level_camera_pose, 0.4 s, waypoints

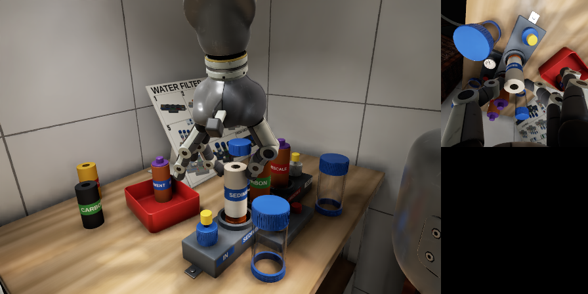R 21 207 459, 7 97 25, -96 -1 30, 35, tips 0 -30 175, 30 99 175, 0 28 177, -30 95 176. Camera 1081, -1 34 94, 100 3 0
R505552365507597525404499530035t500500500i500500500m500500500r500500500

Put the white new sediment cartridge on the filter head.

R505554365507597524405500530020t500517494m500475491
